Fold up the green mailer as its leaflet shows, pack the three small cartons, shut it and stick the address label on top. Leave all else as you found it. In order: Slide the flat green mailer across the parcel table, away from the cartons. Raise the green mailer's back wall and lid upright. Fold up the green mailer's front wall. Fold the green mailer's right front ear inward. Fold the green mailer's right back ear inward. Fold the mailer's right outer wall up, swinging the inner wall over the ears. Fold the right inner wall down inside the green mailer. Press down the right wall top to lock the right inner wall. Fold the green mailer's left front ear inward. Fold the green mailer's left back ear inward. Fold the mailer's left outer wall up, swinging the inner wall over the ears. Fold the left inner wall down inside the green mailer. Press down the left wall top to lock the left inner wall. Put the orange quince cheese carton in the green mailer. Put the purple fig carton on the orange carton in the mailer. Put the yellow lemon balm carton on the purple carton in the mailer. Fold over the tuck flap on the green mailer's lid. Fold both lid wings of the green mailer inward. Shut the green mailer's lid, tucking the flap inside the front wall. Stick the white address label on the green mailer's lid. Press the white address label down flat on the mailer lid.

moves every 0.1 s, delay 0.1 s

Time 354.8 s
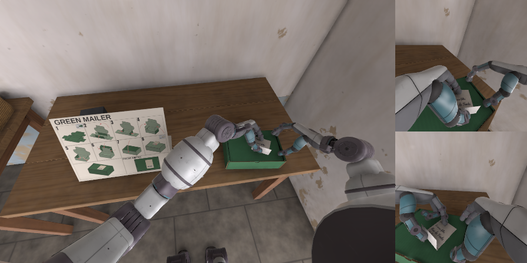C555 R591659346447585507499491600080t522508653i529608655m506608654e630627204 L569659346565568465465487407031t522479653i522408654m509446589e444649263

Rt493497500 L501496500
Rm500501501 L501495501t500499500i500502500m500500499
Rt493496500 L500495501t501503500i500494500m500500507
Lt500507500i499491500
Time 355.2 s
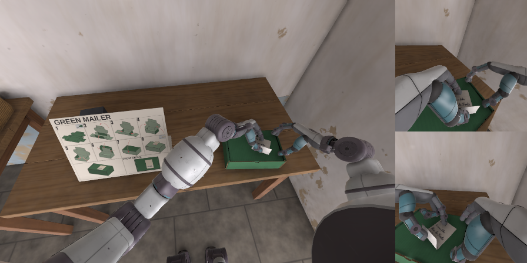C555 R591659346447584507499491600079t521508654i529608655m506608654e630627204 L569658346565568466465487407029t521477653i522410655m509446586e444649264

Lt500508500
Rt497497499i500499500m499500500 Lt500507500
R500501501500500500500t499503500i500497500m500498500
Rt500508500i500494500m500497500
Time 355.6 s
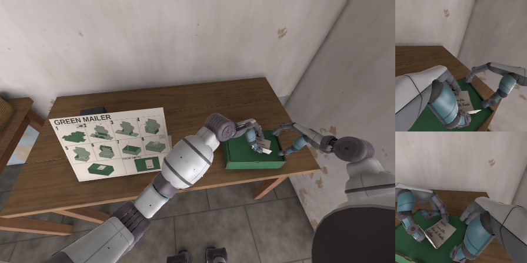C555 R591659346447585507499491600079t521508654i529607655m506608654e630627204 L569657346565568465465487407041t521485653i521401655m509446593e444649263

Rt501510500i500494500m500496500 Lt500500501
R500501499t501510500
Lt500498501
Rt499495500i500502500
